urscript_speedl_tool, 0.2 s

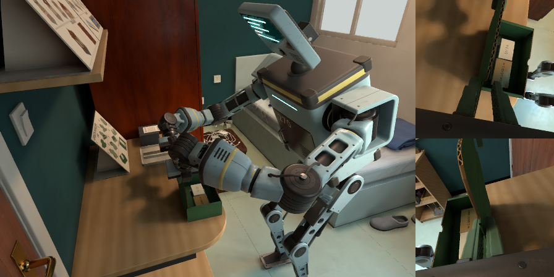R -146 602 884, 26 47 -84, -96 3 -28, 6. L -99 553 711, -11 87 48, 96 -2 27, 22. Base. Camera 1517, -1 49 87, 100 3 0

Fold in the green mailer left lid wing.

speedl(in_tool([0.000, 0.000, 0.000, 0.00, 0.00, 0.00]), a=5) # right
rq_move(255) # right
speedl(in_tool([-0.153, -0.075, -0.083, 0.00, 0.00, 0.00]), a=5) # left
rq_move(249) # left
set_base([0.000, 0.000, 0.00])
